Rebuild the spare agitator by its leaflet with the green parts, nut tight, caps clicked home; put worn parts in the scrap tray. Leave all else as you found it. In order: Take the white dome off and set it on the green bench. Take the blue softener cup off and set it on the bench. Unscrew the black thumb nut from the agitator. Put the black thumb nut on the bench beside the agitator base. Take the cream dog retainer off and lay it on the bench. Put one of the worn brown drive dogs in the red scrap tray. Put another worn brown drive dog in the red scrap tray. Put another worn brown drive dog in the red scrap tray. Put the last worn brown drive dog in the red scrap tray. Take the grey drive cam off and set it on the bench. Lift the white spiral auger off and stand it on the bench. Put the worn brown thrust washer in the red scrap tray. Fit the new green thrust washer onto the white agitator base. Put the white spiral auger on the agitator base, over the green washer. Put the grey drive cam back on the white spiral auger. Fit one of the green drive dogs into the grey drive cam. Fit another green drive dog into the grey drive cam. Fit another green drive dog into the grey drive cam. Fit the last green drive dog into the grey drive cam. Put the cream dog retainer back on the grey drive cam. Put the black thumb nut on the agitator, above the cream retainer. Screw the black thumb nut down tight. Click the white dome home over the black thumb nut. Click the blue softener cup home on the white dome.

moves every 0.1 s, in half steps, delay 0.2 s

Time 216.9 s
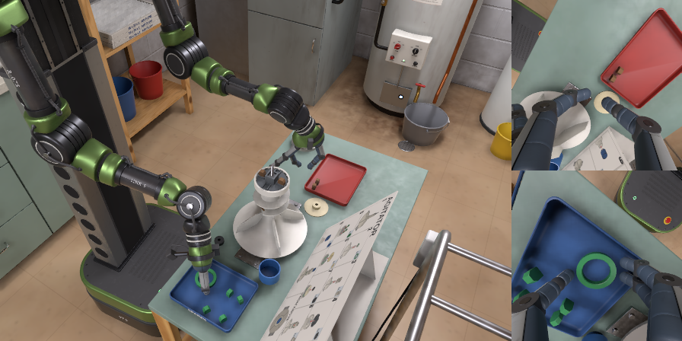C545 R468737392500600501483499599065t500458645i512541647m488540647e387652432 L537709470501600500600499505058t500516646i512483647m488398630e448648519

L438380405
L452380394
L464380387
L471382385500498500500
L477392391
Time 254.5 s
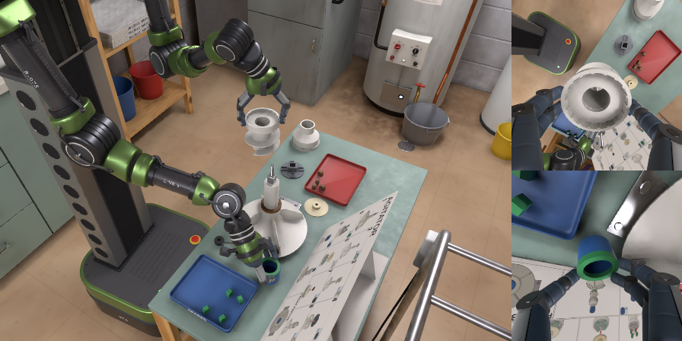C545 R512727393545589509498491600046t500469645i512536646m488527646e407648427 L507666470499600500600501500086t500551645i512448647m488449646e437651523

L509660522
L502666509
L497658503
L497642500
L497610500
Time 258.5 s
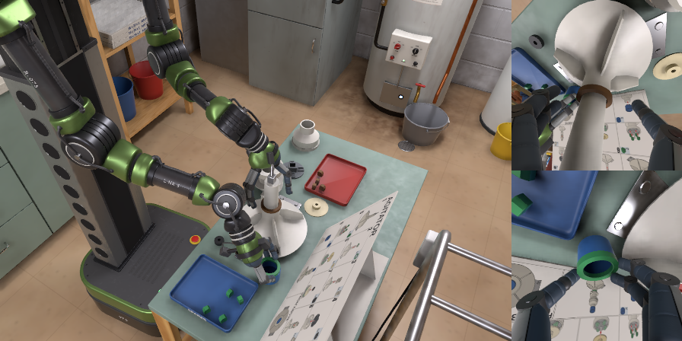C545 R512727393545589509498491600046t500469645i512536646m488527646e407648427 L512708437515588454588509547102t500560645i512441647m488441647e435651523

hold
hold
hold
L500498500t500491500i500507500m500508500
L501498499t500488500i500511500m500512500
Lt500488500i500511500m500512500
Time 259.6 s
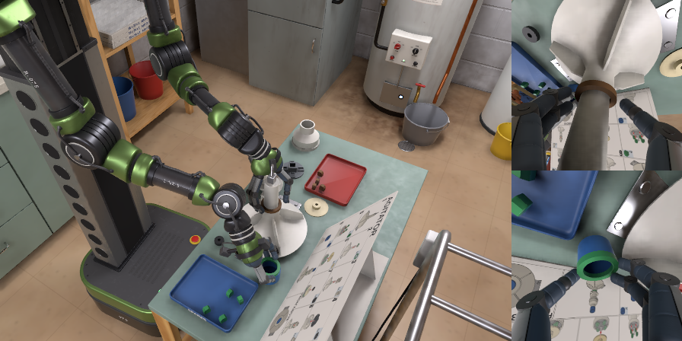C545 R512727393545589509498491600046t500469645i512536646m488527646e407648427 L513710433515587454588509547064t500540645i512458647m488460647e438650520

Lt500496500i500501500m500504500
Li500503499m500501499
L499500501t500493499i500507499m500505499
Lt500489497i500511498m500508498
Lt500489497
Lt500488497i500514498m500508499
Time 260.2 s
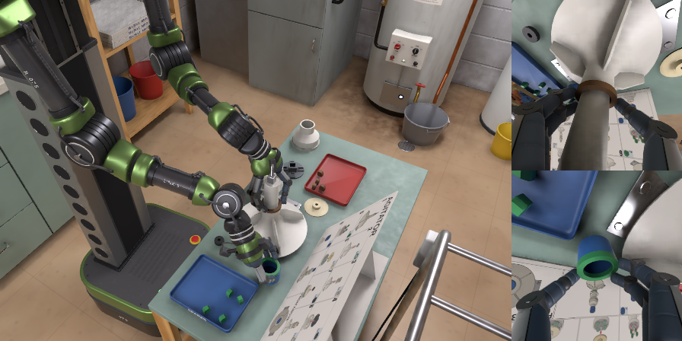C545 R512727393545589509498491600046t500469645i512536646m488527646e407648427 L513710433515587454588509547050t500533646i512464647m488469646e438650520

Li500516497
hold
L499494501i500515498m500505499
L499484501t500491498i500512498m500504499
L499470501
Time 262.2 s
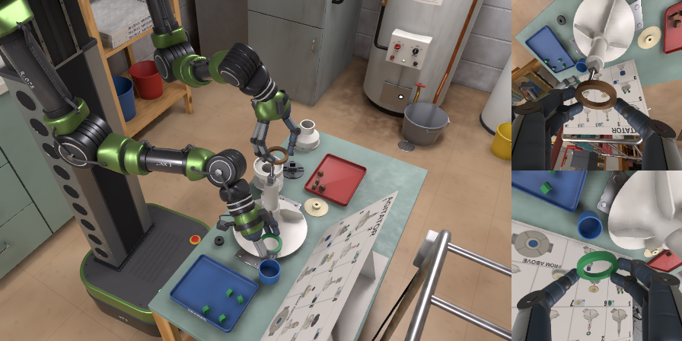C545 R512697394546589509498491600046t500468645i512536646m488526646e402650429 L517666437514589456588509547046t500532646i512464647m488474646e443648515

R502386615t500505499i500491499m500503500 L592618592507500502500t500497499i500506499
R501396632501500499500t500504499i500492499 L592620592508500500500t500498499i500505499m500498500
R501408640 L594620591508500500500t500497499i500507499
R501422637t500505499i500488498m500498499 L594620591510500502500t500494499i500509499m500501500
R501458613501500499500t500509498i500485498m500494499 L594620591510500502500t500489498i500512498m500505499
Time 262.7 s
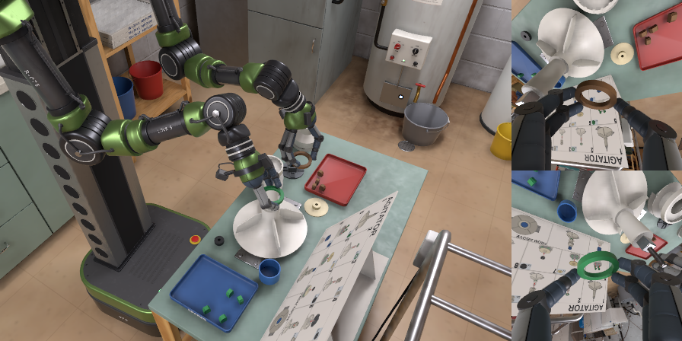C545 R512672412546588509497491600047t500468645i512537647m488529646e404649432 L536688454512591461588509547047t500532645i512464647m488473646e446649520

R501512572t500511498i500484498m500493499 L594620591510498502500t500487498i500514498m500507499
R500558535t500512497i500484497 L594618591508498500500
R498582513t500511498i500487498m500496499 L591616588508498500500t500491498i500512498m500504499
R497586503t500509498i500488498m500498499 L583608579508500500500t500494499i500510499m500502500
R496584501t500507499i500489498m500499499 L569596567508500500500t500496499i500508499m500501500
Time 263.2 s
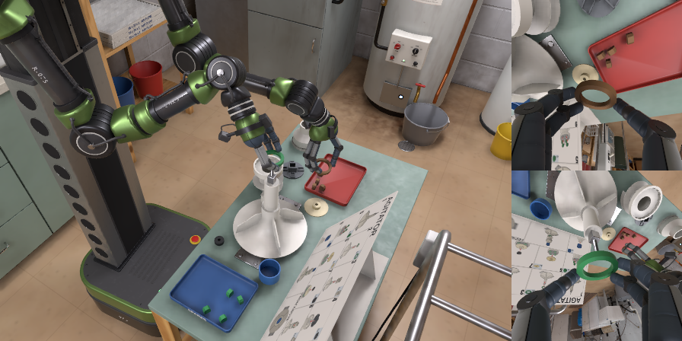C545 R513667433547588509497491600046t500468645i512536647m488526646e406649436 L555712472510594467587508548045t500531645i512464647m488474646e457645520

R497566500t500506500i500490499 L549578548t500497500i500507499m500499500
R496542501t500506499m500499500 L526558528t500498500
Rt500507499i500488498 L508542512i500506499m500498500
R497504500i500490498 L498532504t500496499i500507499m500499500
L496522501t500495499i500508499m500501500
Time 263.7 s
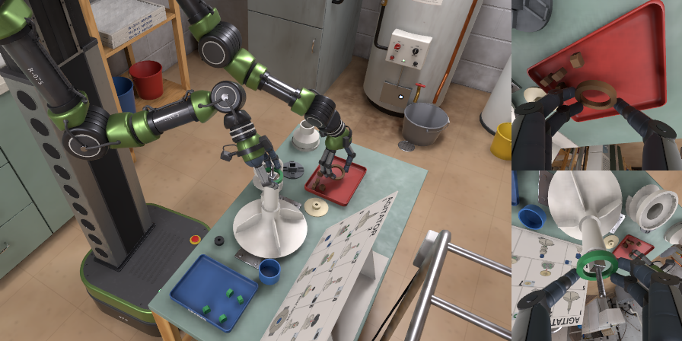C545 R513682433547588510497490599046t500468646i512536647m488527645e402650436 L569731485509595471587507548047t500532646i512464647m488473646e476636517

Rt500506499i500491499m500501500 Lt500493499i500509499m500502500
Rt500505499 Li500510499m500503500
Lm500502500
Ri500490498 L497498500501500501500t500495499i500508499m500500499
Rt500506499i500489498m500499500 Lt500496499i500507499m500499500
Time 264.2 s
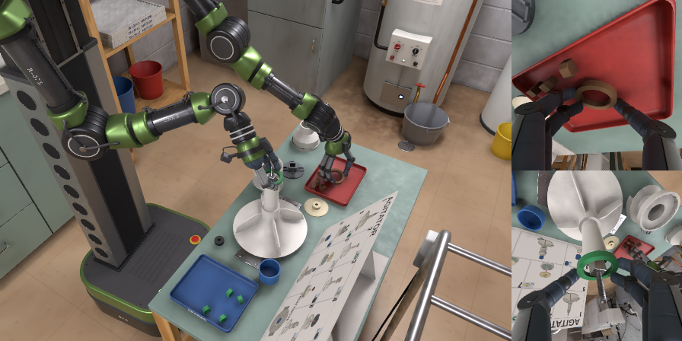C545 R513683433547588510497490599046t500468646i512536647m488527646e402650436 L569736485509595472587506548046t500532645i512464647m488474646e481632516

Rt500507499i500488498m500498500 Lt500497499i500506499m500498500
hold
Lt500496499i500508499m500499500
Ri500490499 Lt500493499i500510499m500502500
Rt500506499i500491499m500500499 Lt500490498i500513498m500505499
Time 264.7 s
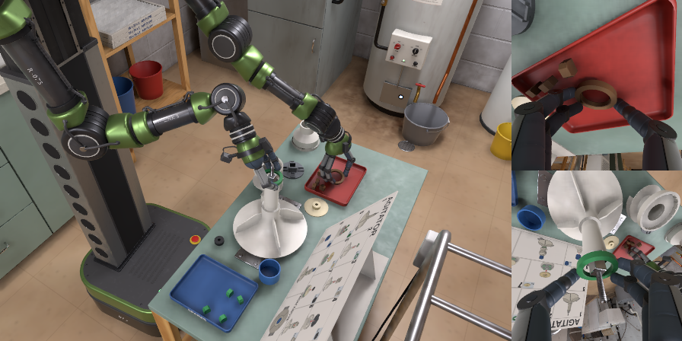C545 R513683433547588510497490599046t500468646i512536647m488526646e402650436 L569736485508596472587506548047t500532645i512464647m488473646e482631515

R496498498t500505499m500501500 L494494500t500489498m500505499
Ri500491499 Lt500491498i500511498m500503499
Rt500506499i500489498m500499500 Lt500493499i500510499m500502500
Rt500507499 Lt500495500i500509499m500501500
Ri500488498 L496496498t500496500i500508499m500499500
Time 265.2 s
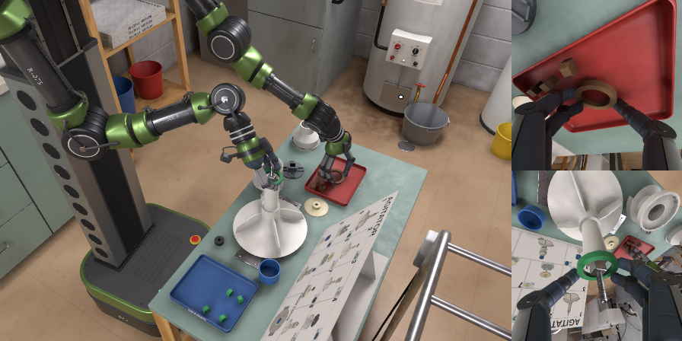C545 R513683433547588510497490599047t500468646i512536647m488527646e401650436 L569736485508596472587506548045t500531645i512464647m488474646e482631515

Ri500489498 Lt500496500i500507499
Ri500490499 Lt500497499i500506499m500498500
Rt500506499 Lt500498499i500505499m500499500
R497502500i500491499 Lt500499500i500502500
R499504501 Lt500501500i500499500
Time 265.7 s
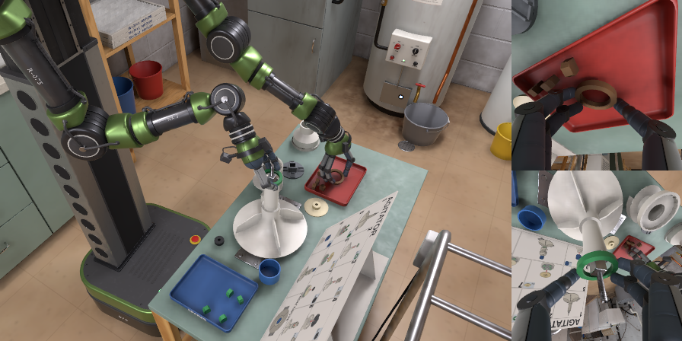C545 R513683433547588510497490599046t500468646i512536647m488527646e401650436 L569736485508596472587507548047t500532646i512464647m488473646e481632515

R499508501i500490498 Lt500502500i500498500m500498500
R500512500 Lt500503500i500497500m500497500
R499514499 Lt500504500i500496500m500495500
R497516500 Lt500509500i500492500m500488500
R497518500 L499484501i500496500m500489501
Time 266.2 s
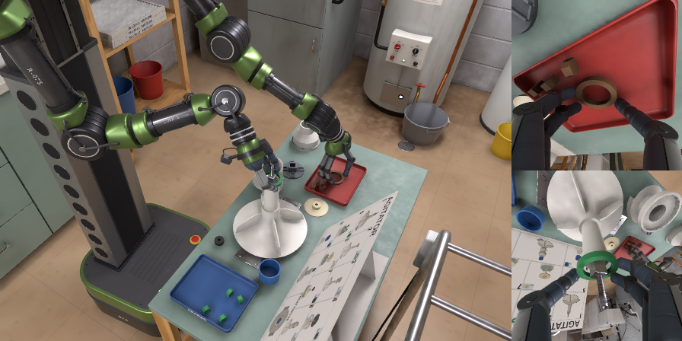C545 R513684433547588510497490599046t500468646i512536647m488527646e401650436 L569736485508596472587507548051t500535646i512462647m488471646e481632515

R497522500 L499472501t500505500i500500499
R497536500 L496462501m500496500
R497552500 L496460501
R497566500 L494470500
R497574500
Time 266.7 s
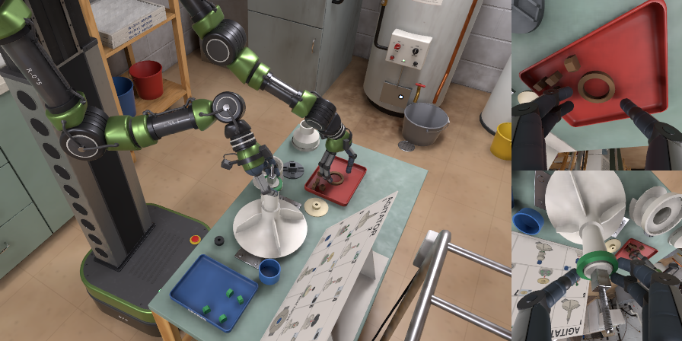C545 R513690433547588510497490599046t500468646i512536647m488527646e401650436 L569732485508596472587506548067t500543646i512458646m488459647e478634517

R497574500
R497570500 L497496500
R497556500
R497540500
R497528500
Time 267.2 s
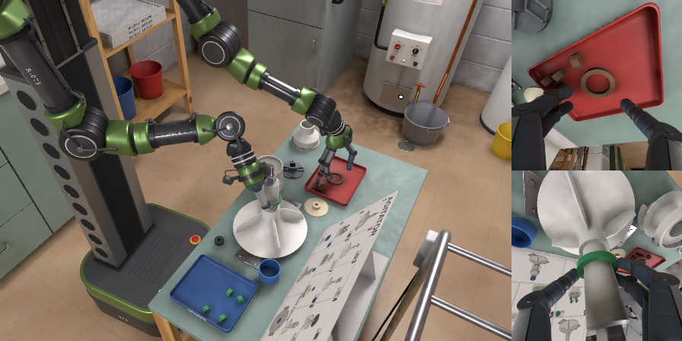C545 R513704433547588510497490599046t500468646i512536647m488527646e400650436 L568729485508596472587506548068t500543646i512458646m488458646e475637518

R497522500
hold
hold
hold
hold
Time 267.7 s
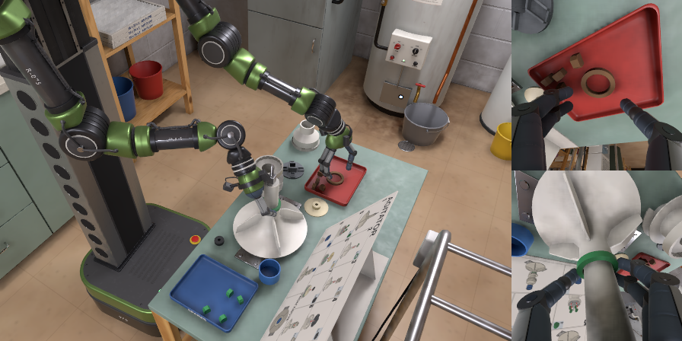C545 R513710433547588510497490599046t500468646i512536647m488527646e400650436 L568729485508596472587507548068t500543646i512458646m488458646e475637518

hold
hold
L500498500
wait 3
Rt500505499i500493499 L496472498503504497500t500504500i500496500m500496500
Rt500502500i500498500 L492444500506510497500t500513500i500487500m500487500
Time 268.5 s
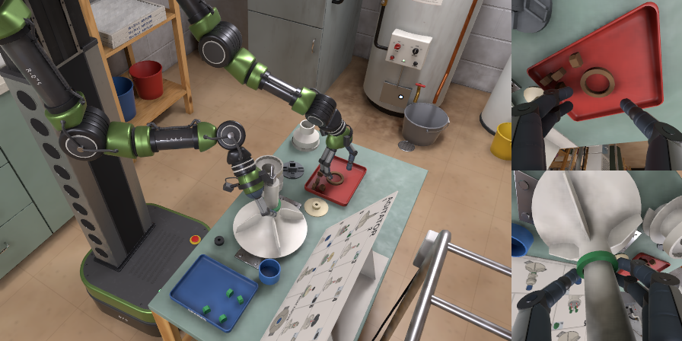C545 R513710433547588510497490599046t500468646i512536647m488527646e400650436 L569729485508596472587507548068t500543646i512458646m488458646e475637518

Rt500499500i500501500m500501500 L476416495511518498500t500520500i500480500m500480500
Rt500498500i500502500m500502500 L456402494514524498500t500521500i500479500m500479500
Rt500496500i500503500m500504500 L421408488517528498500
R496498498t500496500i500504500m500505500 L389422485518530499500
R486492497t500491500i500507500m500513501 L358444481520530501500
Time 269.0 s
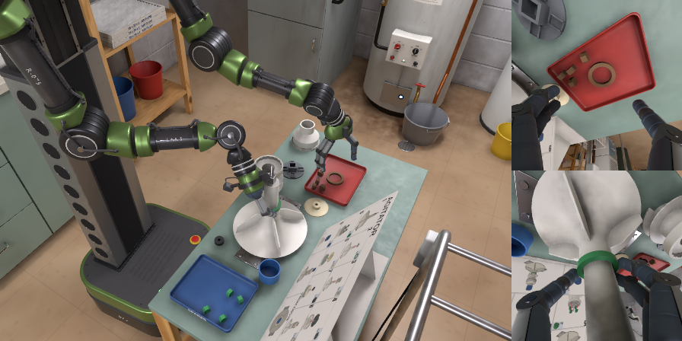C545 R513710433547588510497490599050t500466646i512538647m488528646e400650436 L565717484508597477592502540111t500565646i512437647m488437647e467641519

R471484494t500493500i500504500 L338460477518532502500i500499500m500499500
R451472491i500501500 L327470477518532502500
R434462484499500501500i500499500 L324476476518532502500
R424460467501506510500m500502500 L332484480518530505500
R417468448502514517500 L349498480517530506500
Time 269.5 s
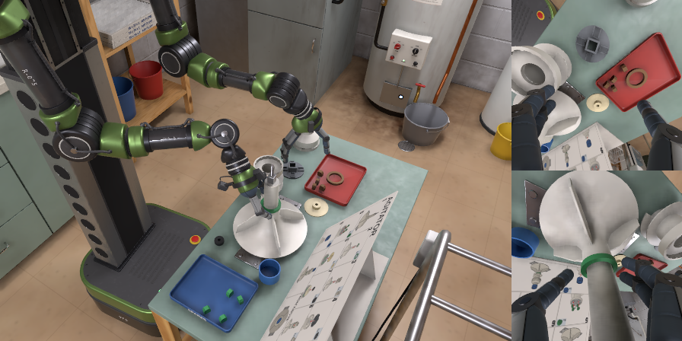C545 R509708432547588510497490599067t500458646i512543647m488540647e396651435 L540707481504599488598498522119t500569646i512433647m488433647e444650525

R413496420504522526500 L393520487514526506500
R411526397504528531500 L434540493513520505500
R421548377505530536500 L469538496
R438556367504532537500 L487524498504506502500
R467558360501534537500
